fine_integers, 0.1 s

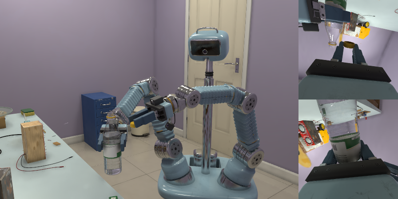R 585 -340 131, 97 19 -14, -19 98 0, 64. L 567 -260 217, 62 -74 -26, 77 64 -1, 31. Camera 1373 -65 463, -96 -18 -21, -18 98 -1
58476,-33976,13073,-1670,17083,1443,6389,56687,-26041,21723,7908,17060,-6122,3052

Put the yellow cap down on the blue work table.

61232,-39199,13160,-988,17132,872,6029,58183,-28864,18423,7785,17055,-5944,2412
